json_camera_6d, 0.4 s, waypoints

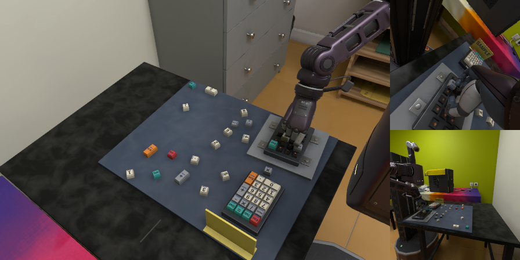R 272 20 782, 14 59 80, -48 74 -46, 16, tips 13 19 90, 14 59 92, 5 36 62, -8 34 55, -18 32 50. Base. Camera 665, -6 -69 -72
{"arm": {"position": [0.272, 0.020, 0.782], "rotation": [0.864, 0.324, -0.386, -0.484, 0.743, -0.461], "gripper": 0.016, "thumb": [0.013, 0.019, 0.090], "index": [0.014, 0.059, 0.092], "middle": [0.005, 0.036, 0.062], "ring": [-0.008, 0.034, 0.055], "little": [-0.018, 0.032, 0.050]}, "base": [0.000, 0.000, 0.000]}

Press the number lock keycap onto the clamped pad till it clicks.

{"arm": {"position": [0.275, 0.033, 0.795], "rotation": [0.864, 0.323, -0.386, -0.484, 0.743, -0.461], "gripper": 0.016, "thumb": [0.014, 0.019, 0.090], "index": [0.014, 0.059, 0.092], "middle": [0.005, 0.036, 0.062], "ring": [-0.009, 0.034, 0.055], "little": [-0.018, 0.033, 0.050]}, "base": [0.000, 0.000, 0.000]}
